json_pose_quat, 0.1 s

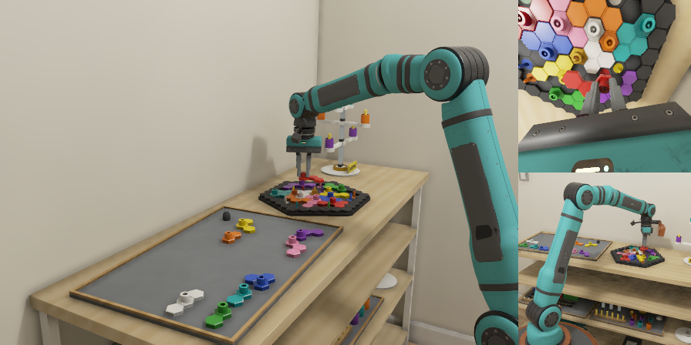R 594 -546 74, 0 0 -100, 100 2 0, 18. Camera 433 1058 511, 18 -95 -26, -98 -19 0
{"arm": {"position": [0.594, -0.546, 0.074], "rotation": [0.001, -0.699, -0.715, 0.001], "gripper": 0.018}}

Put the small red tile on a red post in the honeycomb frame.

{"arm": {"position": [0.594, -0.547, 0.058], "gripper": 0.000}}
